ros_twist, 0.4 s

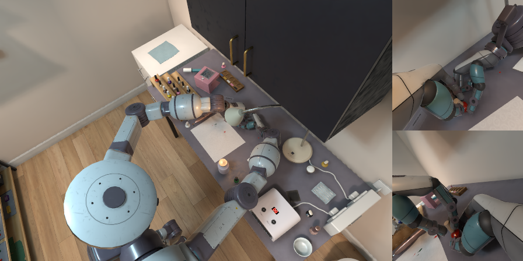R 826 328 15, -58 68 -45, 76 65 -1, 12, tips 23 36 153, 23 80 155, 9 56 80. L 817 336 55, 0 0 -100, -100 9 0, 8, tips 22 -44 154, 34 -73 155, 9 -72 155. Base. Camera 316 -329 1339, 17 50 -85, 83 -54 -16

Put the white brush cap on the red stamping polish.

right_twist: {linear: {x: 0.000, y: 0.000, z: 0.000}, angular: {x: 0.00, y: 0.00, z: 0.00}}
right_gripper: {position: 0.000}
right_thumb: {thumb_x: 0.000, thumb_y: 0.000, thumb_z: 0.000}
right_index: {index_x: 0.000, index_y: 0.000, index_z: 0.000}
right_middle: {middle_x: 0.000, middle_y: 0.000, middle_z: 0.000}
left_twist: {linear: {x: 0.000, y: 0.000, z: 0.000}, angular: {x: 0.00, y: 0.00, z: 0.00}}
left_gripper: {position: 0.000}
left_thumb: {thumb_x: 0.000, thumb_y: -0.012, thumb_z: -0.004}
left_index: {index_x: -0.002, index_y: 0.009, index_z: -0.001}
left_middle: {middle_x: 0.000, middle_y: 0.010, middle_z: -0.003}
cmd_vel: {linear: {x: 0.000, y: 0.000}, angular: {z: 0.000}}
